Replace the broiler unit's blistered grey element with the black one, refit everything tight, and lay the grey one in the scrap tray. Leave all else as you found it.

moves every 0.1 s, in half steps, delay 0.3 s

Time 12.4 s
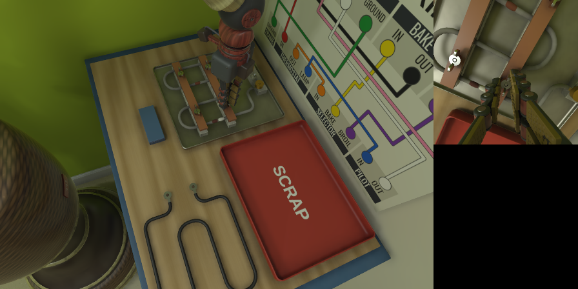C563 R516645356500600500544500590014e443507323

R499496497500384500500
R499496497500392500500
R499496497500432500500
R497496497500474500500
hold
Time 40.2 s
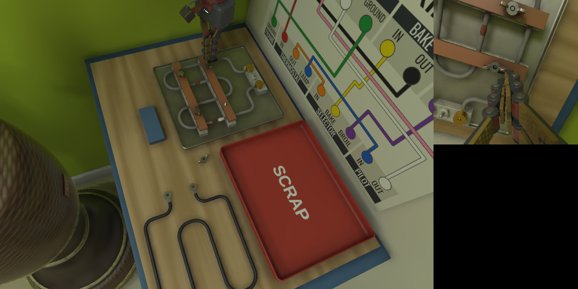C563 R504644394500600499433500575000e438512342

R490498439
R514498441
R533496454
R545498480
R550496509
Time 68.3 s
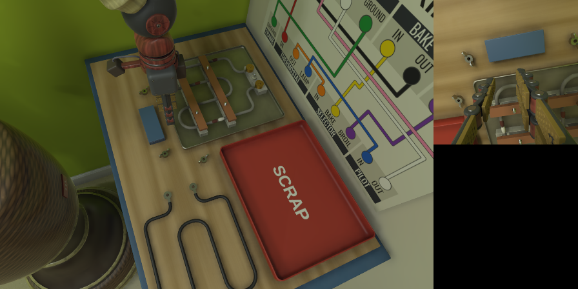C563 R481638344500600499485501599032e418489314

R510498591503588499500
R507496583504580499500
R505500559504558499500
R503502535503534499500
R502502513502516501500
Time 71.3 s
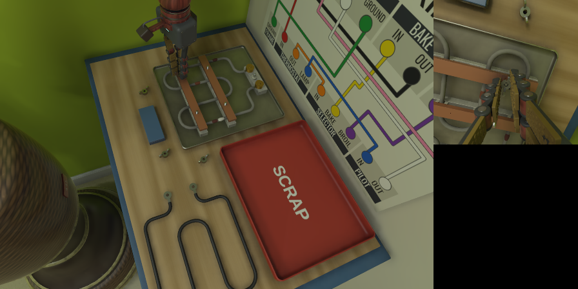C563 R485645379500600500435500576013e427500334

R497496497500500500508
hold
hold
hold
hold
R501494498
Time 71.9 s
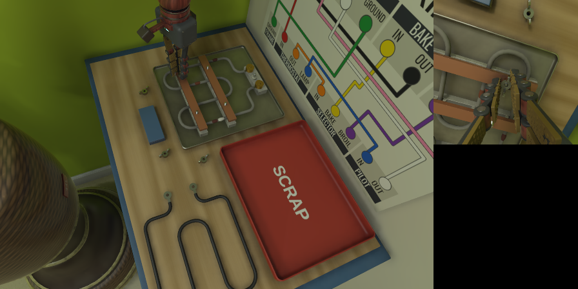C563 R484645379500600500433500575017e427500334

R501474498
R497458503500500500479
R491466525
R484490545
R489502536
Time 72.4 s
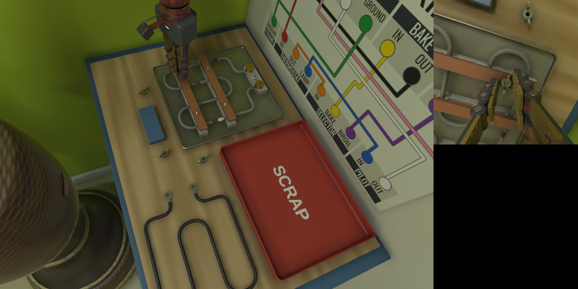C563 R485642380500600500434500575020e426499333

R495504513
R499512497
R495524490
R480520478
R466506465
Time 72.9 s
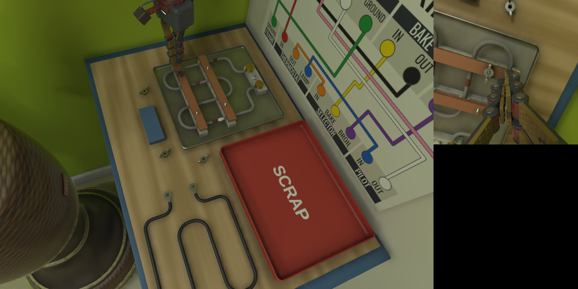C563 R483641387500600499433500575000e424499336

R467496450
R483494441
R510496442
R530498451
R544498477
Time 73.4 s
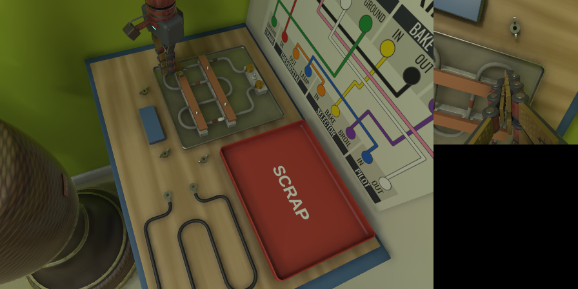C563 R477644378500600500433500575000e422498333

R552498503
R552496527
R547496540
R535496546
R519496547
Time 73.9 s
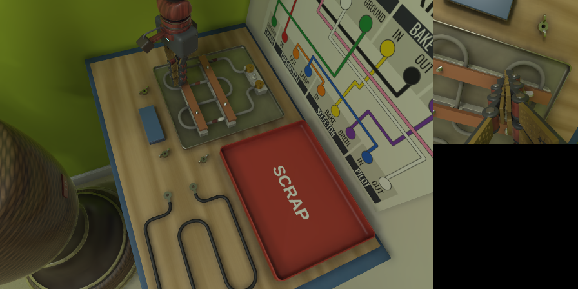C563 R487645372499600500433500575000e427499330

R493494544
R465494539
R444496520
R436496501
R440496477
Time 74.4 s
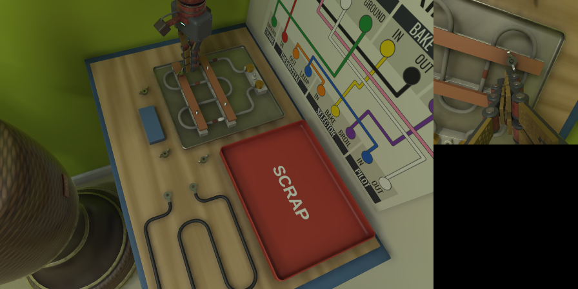C563 R492644385499600499433500575000e431504336

R455496461
R469498444
R488498438
R512498443
R530496451
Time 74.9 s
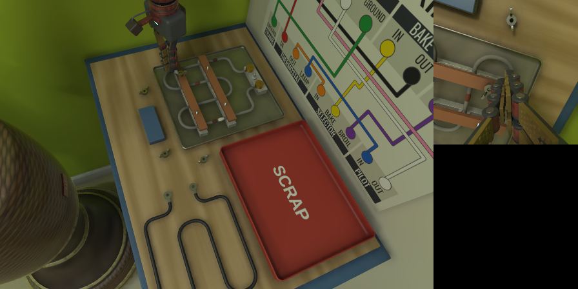C563 R478644381500600500433500575000e423499335

R543496479
R550496507
R553496529
R547496540
R533496546
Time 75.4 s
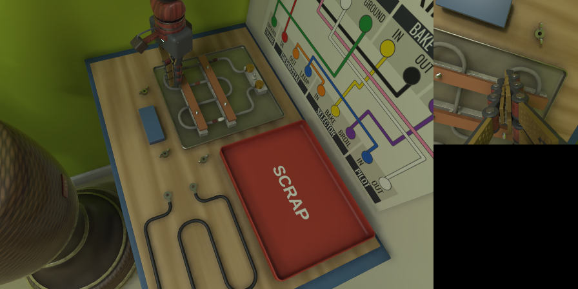C563 R484644371499600500433499575000e425497329

R517496546
R491494543
R468494537
R469496521
R485496505
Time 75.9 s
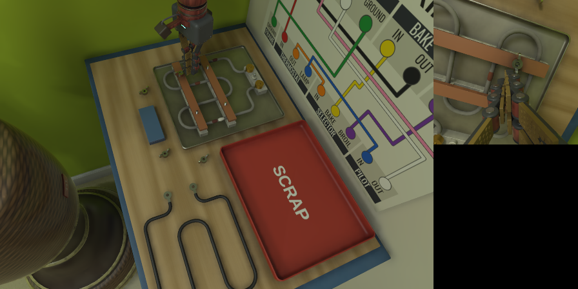C563 R493644383499600499433500575000e431503335

hold
hold
hold
R473496497
R448496492
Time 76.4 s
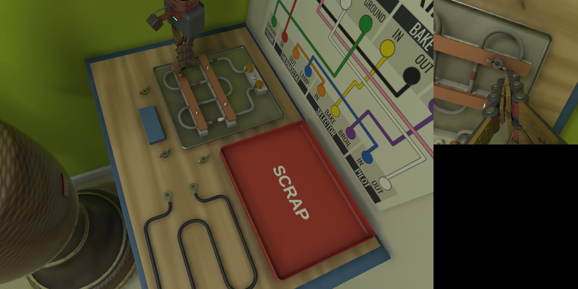C563 R489644387500600499433500575000e429503337

R438496476
R450496461
R468498446
R492498440
R514498443
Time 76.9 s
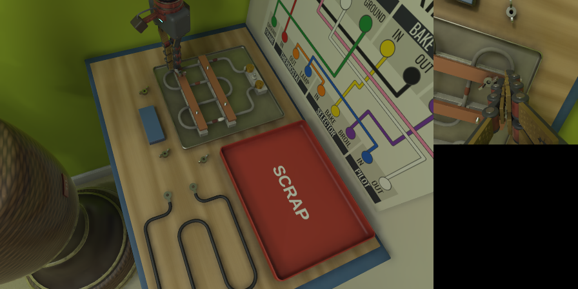C563 R478644383500600500433500575000e423498334

R531496454
R545496480
R550496507
R551496529
R547496540
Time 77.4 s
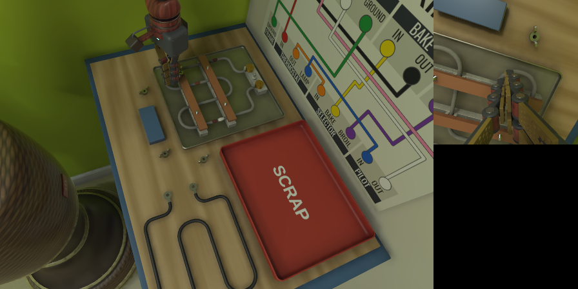C563 R483644371499600500433499575000e425497329

R532496547
R515496548
R488494545
R464494536
R445496519
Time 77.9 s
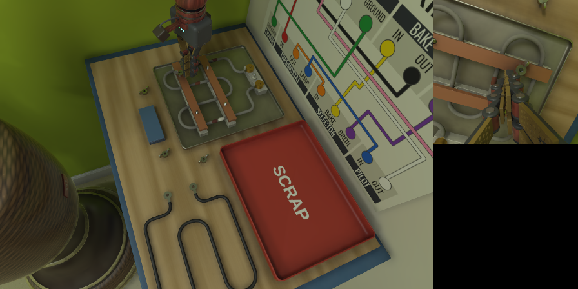C563 R493644380499600499433500575000e431503334

R437496499
R442496473
R455496459
R471498443
R490498439
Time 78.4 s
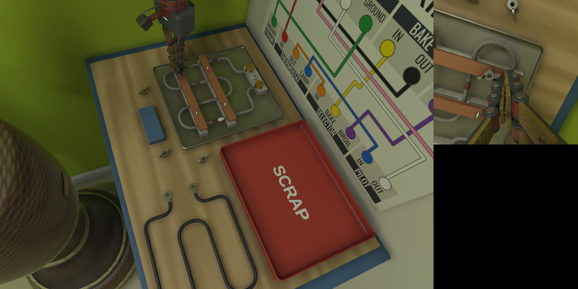C563 R482644386500600499433501575000e426501337

R514498443
R533496454
R547496481
R552496510
R551496531
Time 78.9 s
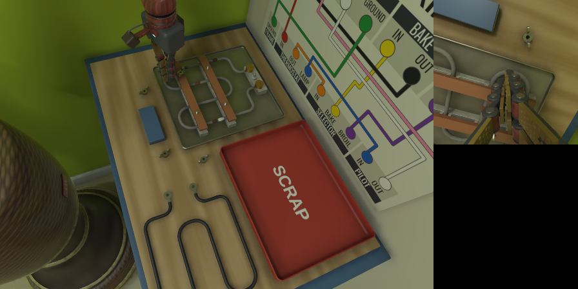C563 R479644372500600500433500575000e422496330

R545496541
R531496545
R516494544
R507482528
R499472508
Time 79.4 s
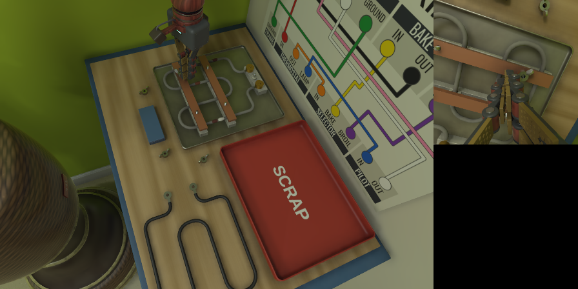C563 R492644378499600499433500575000e430501332

R489468494
R479474488503500499533
R459486483
R450494480
R463498485
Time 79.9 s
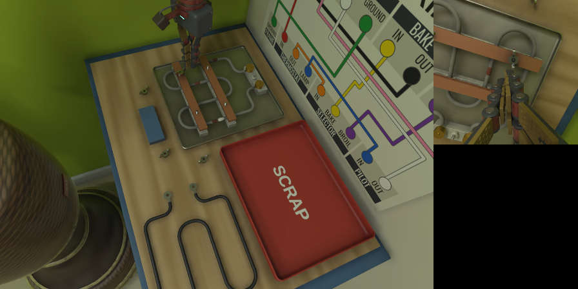C563 R492639382500600500433500575000e429501334

R486496493
R497498497
hold
hold
hold
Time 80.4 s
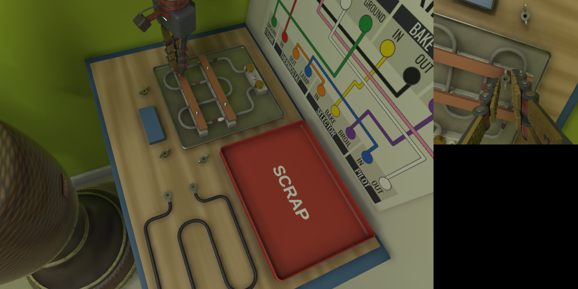C563 R484638380500600500433500575021e423497331

hold
hold
R499508497
R499518497
R499524497
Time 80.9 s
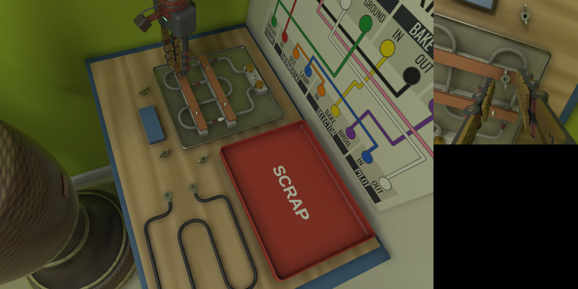C563 R484638379500600500433500575033e423497331

R501520498500500500476
R499512497
R499504497
hold
R499498497500494500500
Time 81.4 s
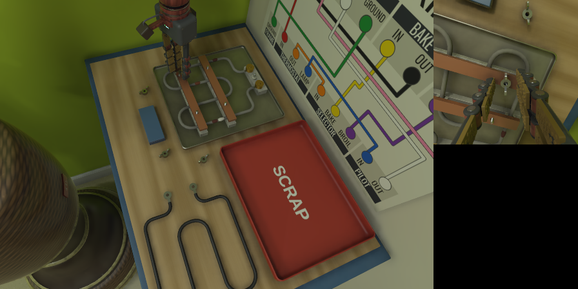C563 R485644379500600500433500575033e426499333

R499496497500456500500
R498496499500416500500
R498496499500398500500
R496496499500394500500
R496496499500394500500
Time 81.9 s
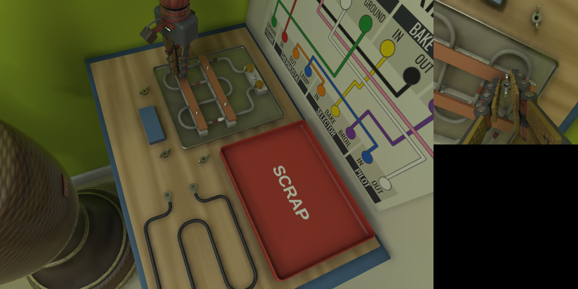C563 R485644379500600500419500558014e426500333

R496496499500394500500
R496496499500392500500
R497496497500392500500
R497496497500394500500
R497496497500394500500
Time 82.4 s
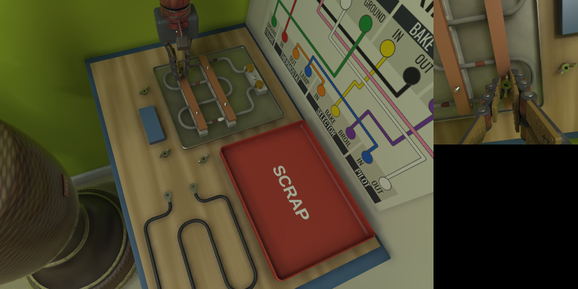C563 R485644379500600500407500464013e426500333

R497496497500394500500
R497496497500400500500
R497494497500438500500
R497492497500478500500
hold
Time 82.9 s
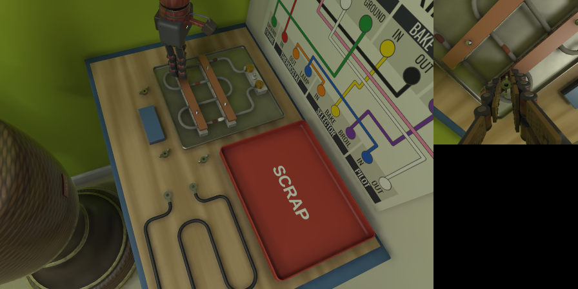C563 R485644380500600500479500402013e426500333

hold
hold
R497486497
R495476496500502500500
R475468498500516500500
R451470502500532500500
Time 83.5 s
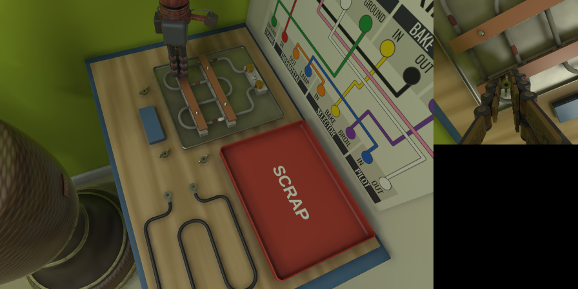C563 R485643380500600500497500400013e426500333

R421484506500546500500
R401500510500552500500
R397518508499550502500
R406532507501544503500
R437544505501534503500
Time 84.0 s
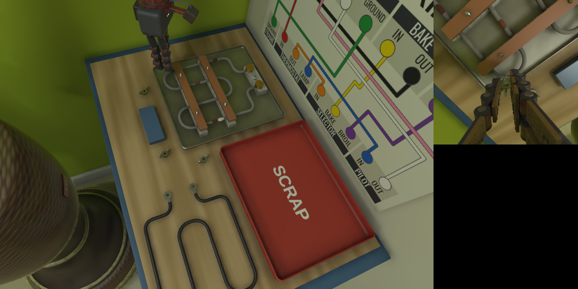C563 R472638381501600500471500404013e418494331

R464550500501520503500e513520530
R485544499502510501500
R496532499
R497520497
R499510497500500500518
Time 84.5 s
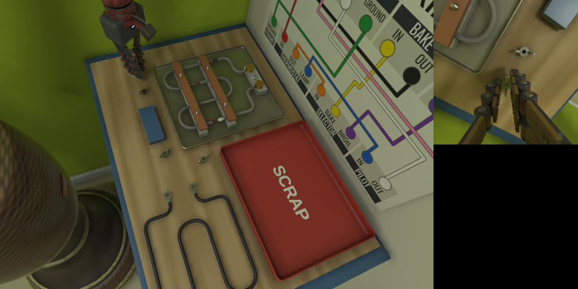C563 R454649382500600499443499418013e412495335

R499506497
hold
R499500497
hold
hold
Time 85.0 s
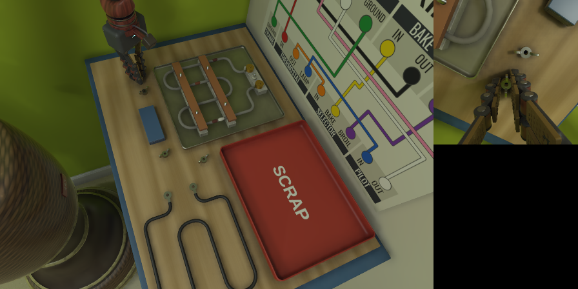C563 R454654383500600499442499418016e414498338

hold
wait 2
R499476497
R501452496500500500506
R517436495503510499500
R536438489500520500500
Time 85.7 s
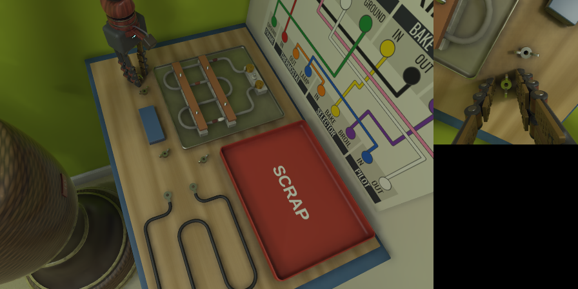C563 R454655383500600499442499418032e415498338

R569452484500526500500
R601468478500530500500
R615482475500532500500
R616492473500532500500
R613496474498530499500
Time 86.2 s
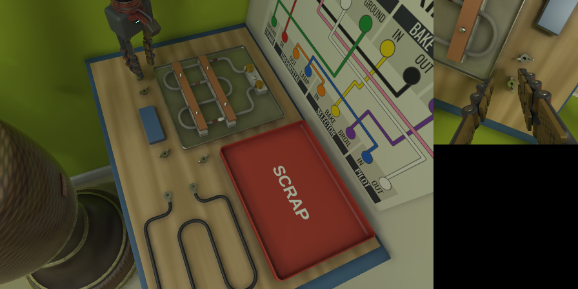C563 R462641381500600500433500426038e413493332

R613496474499530497500
R606496476501530498500
R592498480501528498500
R565500485499520497500
R538502490499512497500
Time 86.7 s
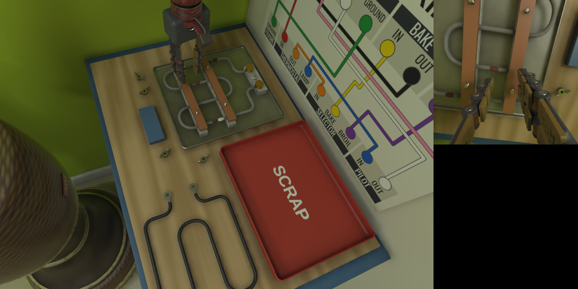C563 R494639375499600500414499449038e429499330

R517500495
R505498498
R499498497501500498500
hold
hold
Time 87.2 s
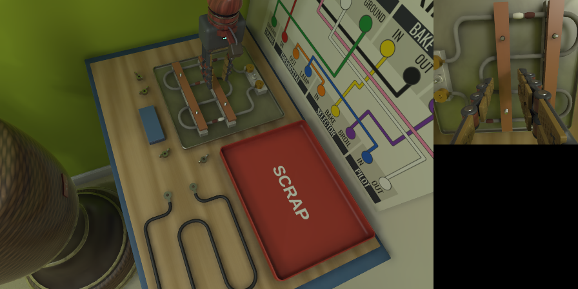C563 R510640371499600500407499463038e438505330

hold
R498510499
R498522499
R498526499
R499522497500500500475
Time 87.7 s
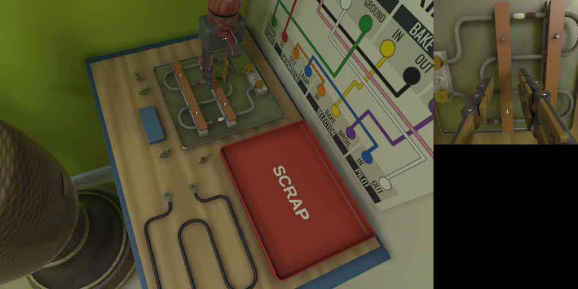C563 R510641371500600500407500463038e438505330

R499516497
R499508497
hold
hold
hold
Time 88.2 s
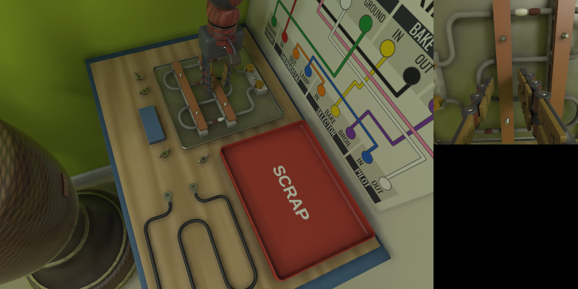C563 R510648372500600500407499463032e441509331

hold
hold
hold
R499472497
R492452497
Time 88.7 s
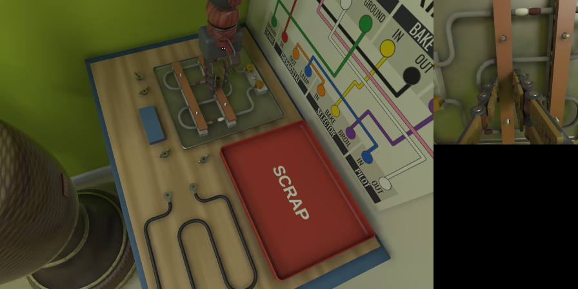C563 R510648372500600500407499463021e441509331

R470448496
R439464493
R409478493
R388490494
R377498493
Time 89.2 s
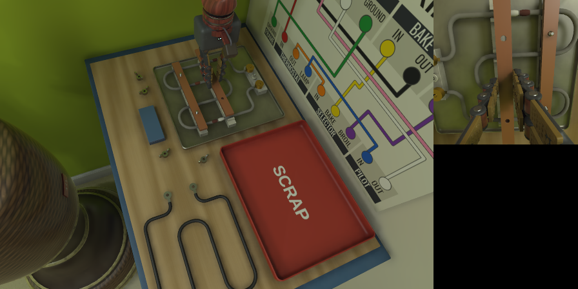C563 R506640371500600500407500463021e437504330

R376498492
R376498490
R376496490
R378496491
R377498493
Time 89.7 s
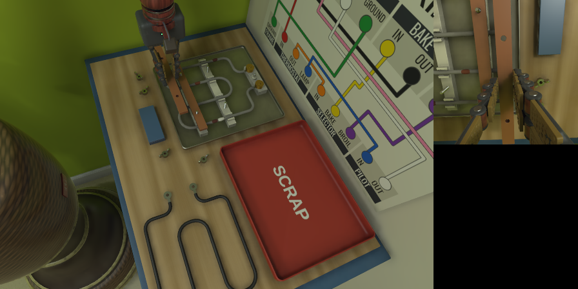C563 R475638370501600500407501463021e419493326

R377506493
R384516493
R413532493501500503500
R446546496
R475550498
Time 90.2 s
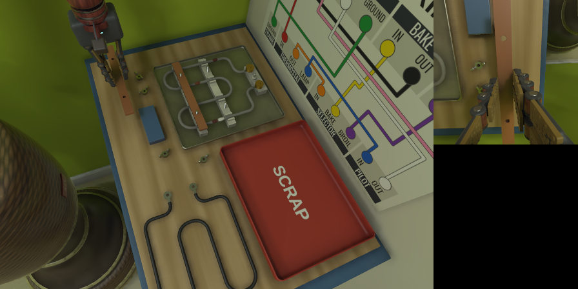C563 R442640368501600499407501463021e401486323

R494546500
R499532497
R498520495500500500512
R497510497
hold
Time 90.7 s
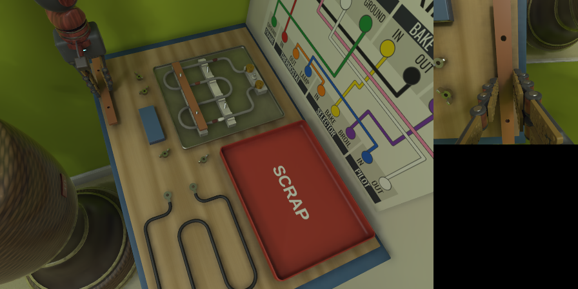C563 R432652368500600499407499463021e401490328

hold
R501500498
hold
R499498497
hold
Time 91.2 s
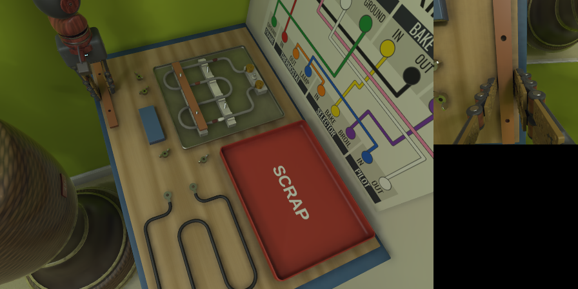C563 R432654368500600499407500463032e403492330

hold
R499476497
R501452496501500498505
R517438495
R538438494
R576450495
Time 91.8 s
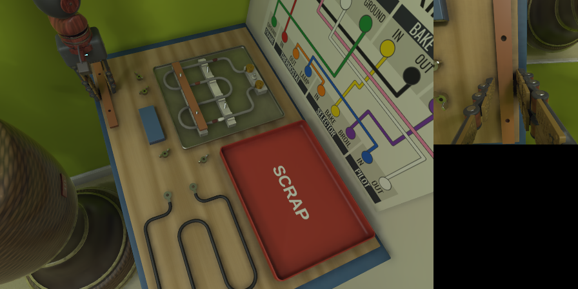C563 R432653368500600499407499463033e402491329

R606468493499500502500
R620486490
R622494490
R620496490
R618496489
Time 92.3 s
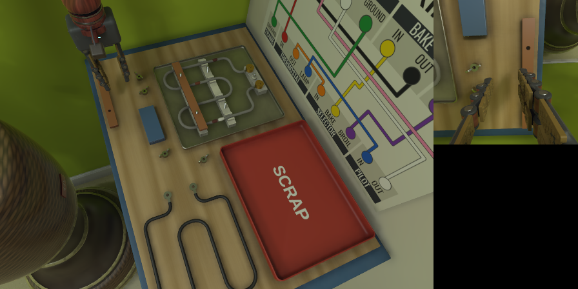C563 R447640367500600500407500463038e403486322

R612498489
R599498490
R570502493
R544504496
R518504496
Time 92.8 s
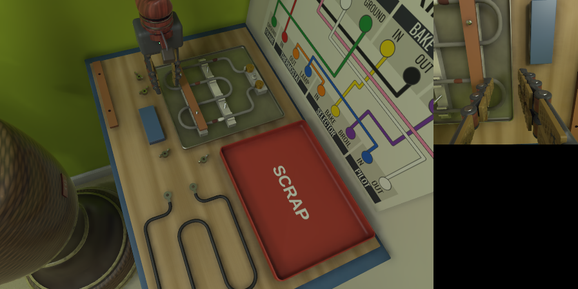C563 R479639365499600500407499463038e421493324

hold
hold
R499496497
hold
hold
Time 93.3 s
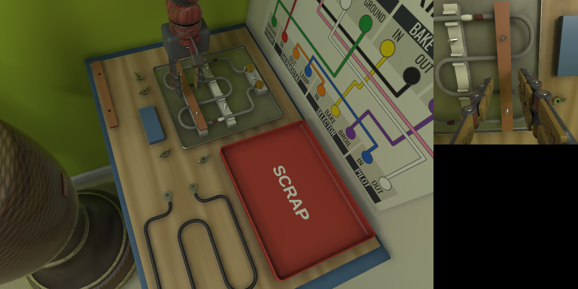C563 R491640364499600500407499463038e427496325

R501510498
R501522498
R499528497
R499524497501500498475
R499514497
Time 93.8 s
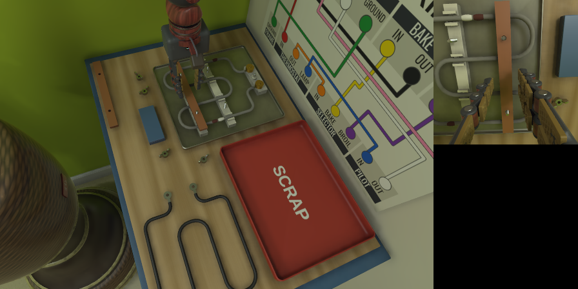C563 R491642364500600500407499463038e428497325

R498506499
hold
R499498497
hold
hold
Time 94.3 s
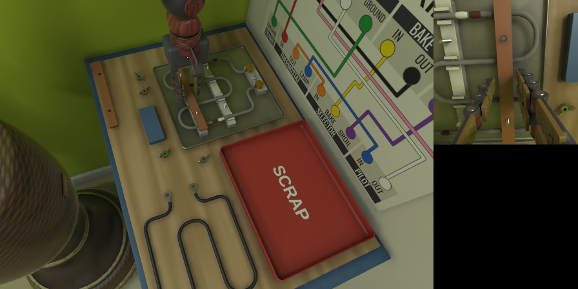C563 R491648364500600500407500463030e430500327

hold
hold
R499472497
R494452498
R471448503
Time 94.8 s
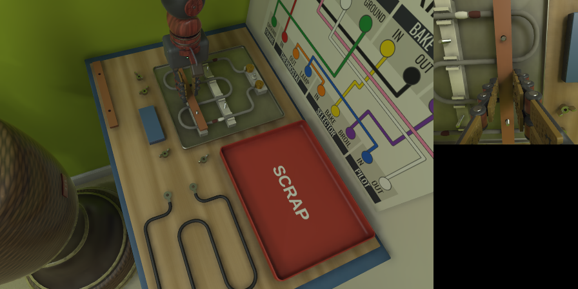C563 R491648364500600500407500463021e430500327

R443464505
R413480512
R392492517
R383498518
R382500516
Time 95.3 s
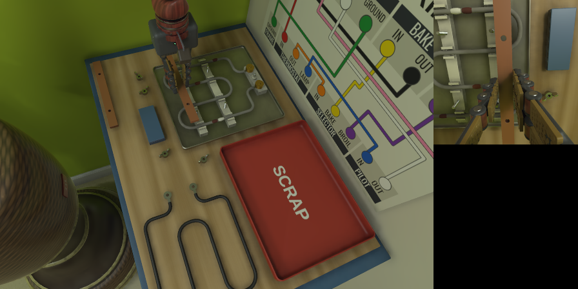C563 R483639365501600500407501463021e423494324

R385506514
R393514515
R418532511
R449546507
R476552502
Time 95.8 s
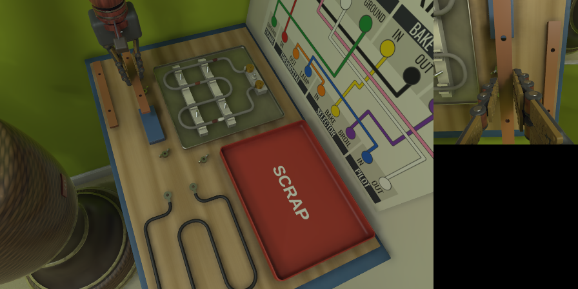C563 R452640370501600499407501463021e407488324

R494544500
R499532497
R499520496502500501512
R499510496
R499504497
